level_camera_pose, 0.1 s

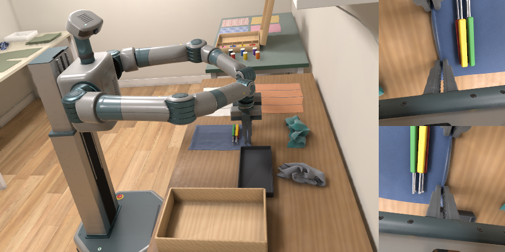R 147 878 1332, 0 100 0, 99 0 -16, 6. L 168 879 1457, 0 100 0, -99 0 16, 7. Base. Camera 895, -7 50 86, 99 13 0
R537719583500600500599500484006 L542720614500600500401500516007 B500500500

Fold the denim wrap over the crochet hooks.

R536717583503600500599497484005 L541717615503600500401503516005
